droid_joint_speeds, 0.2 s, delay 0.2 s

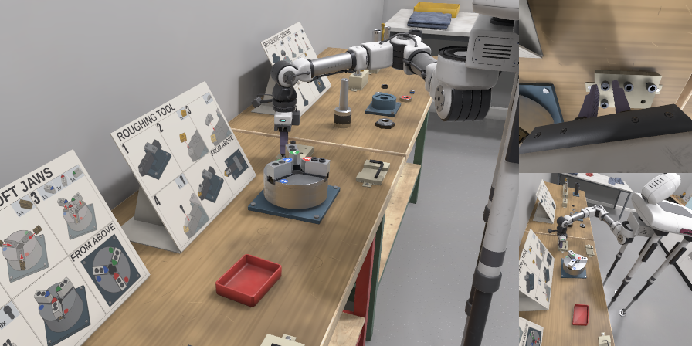R joints 64 94 -96 106 -88 83 25, 719 -91 49, 0 0 -100, 29 -96 0, 24. Torso joints 630. Base. Camera 165 1300 688, 37 -82 -43, -91 -41 -1

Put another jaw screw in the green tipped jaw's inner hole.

[-0.01, -0.01, -0.01, -0.02, -0.01, 0.00, -0.01, 1.00, 0.000, 0.000, 0.000, 0.00]
